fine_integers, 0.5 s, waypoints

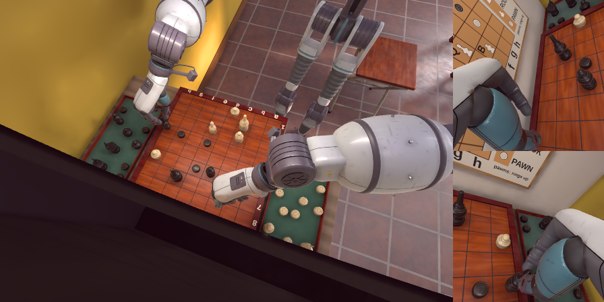R 691 -369 124, 0 1 -100, 95 -31 0, 0, tips 21 43 154, 24 71 156, 8 54 84. L 796 -21 135, 12 10 -99, -66 75 0, 15, tips 21 -33 154, 23 -83 155, 8 -54 93. Base. Camera 890 30 754, -31 -21 -93, -53 85 -1
69065,-36857,12437,-25369,-18447,-29,0,2103,4306,15358,2425,7075,15563,835,5450,8388,79562,-2091,13533,-10564,27944,793,1462,2117,-3348,15371,2283,-8287,15504,846,-5413,9269,0,0,0

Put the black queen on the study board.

70291,-24090,12192,-25278,-18552,-29,0,2211,5056,15174,2536,6332,15350,832,5447,8373,79665,9330,10825,-9460,27814,1067,1470,2129,-3335,15374,2241,-8320,15511,811,-5364,9238,-1,-16,1
